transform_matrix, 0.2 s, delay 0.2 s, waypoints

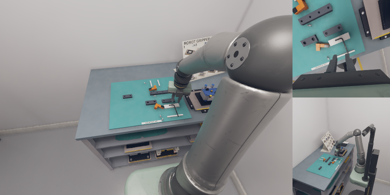R 432 -95 124, 4 -1 -100, -30 -96 0, 24. Base. Head -9 49. Camera 10 138 660, 65 -10 -75, -15 -99 0
matrix: 0.955 -0.296 0.037 0.432 -0.296 -0.955 -0.008 -0.095 0.038 -0.003 -0.999 0.124; gripper: 0.024
base: 0.000 0.000 0.000
head: -0.152 0.850

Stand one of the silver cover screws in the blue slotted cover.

matrix: 0.926 -0.378 -0.004 0.386 -0.378 -0.926 0.002 -0.026 -0.004 0.000 -1.000 0.092
head: -0.154 0.849
